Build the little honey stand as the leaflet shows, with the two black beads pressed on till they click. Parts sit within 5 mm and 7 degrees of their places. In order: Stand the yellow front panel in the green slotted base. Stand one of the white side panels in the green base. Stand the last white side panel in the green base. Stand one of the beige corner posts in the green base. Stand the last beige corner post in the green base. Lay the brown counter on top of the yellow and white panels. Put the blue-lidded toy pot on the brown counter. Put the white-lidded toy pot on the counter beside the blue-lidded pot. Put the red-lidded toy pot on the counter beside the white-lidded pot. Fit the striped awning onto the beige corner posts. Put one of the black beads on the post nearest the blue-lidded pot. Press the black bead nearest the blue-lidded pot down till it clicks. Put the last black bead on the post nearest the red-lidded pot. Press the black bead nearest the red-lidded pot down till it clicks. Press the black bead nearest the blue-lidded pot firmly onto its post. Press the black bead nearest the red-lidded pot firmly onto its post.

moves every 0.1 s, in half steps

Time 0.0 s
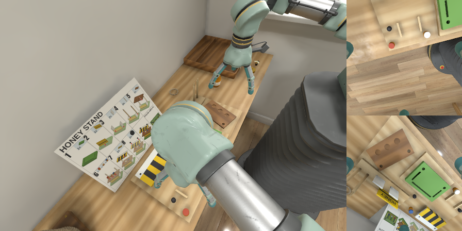C553 R548606368500600500469500405142t500418647i571541647m429541647e584558427 L501608280500600500531500595142t500582647i571459647m429459647e549551227

R504498501 L504496501
B501504497
B503513491
B506525482
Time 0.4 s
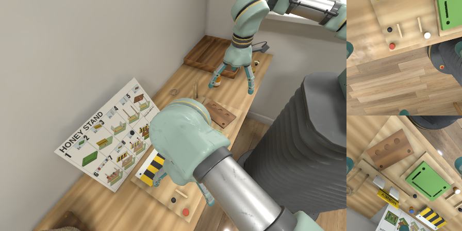C553 R548606368500600499467499406142t500418647i571541647m429541647e584558426 L500607281500600500532500595142t500582647i571459647m429459647e547551226

B509537473
B512547466
B514555462
L499500496 B515558459
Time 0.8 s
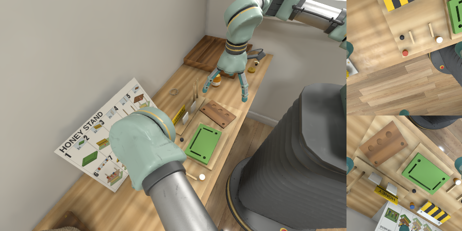C553 R541606359500600500458500409142t500418647i571541647m429541647e583558416 L484608277500600500542500591142t500582647i571459647m429459647e528551221

B515558458
B515555460
B513549465
B510540471
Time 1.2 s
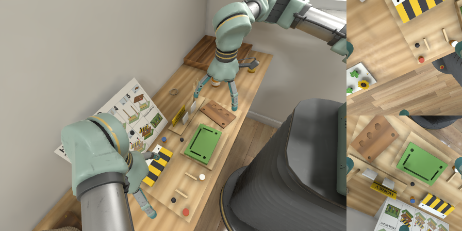C553 R532606352500600500448500414142t500418647i571541647m429541647e582558404 L467608277501600500551500586142t500582647i571459647m429459647e504551216

B507529479
B504517488
hold
hold
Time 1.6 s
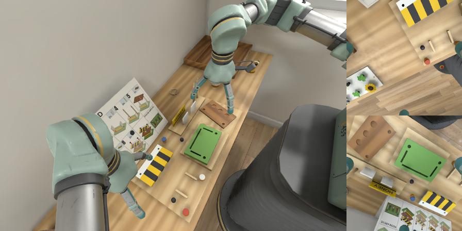C553 R530606350500600500446500416142t500418647i571541647m429541647e581558399 L463608277500600500554500584142t500582647i571459647m429459647e495551215

hold
hold
hold
hold
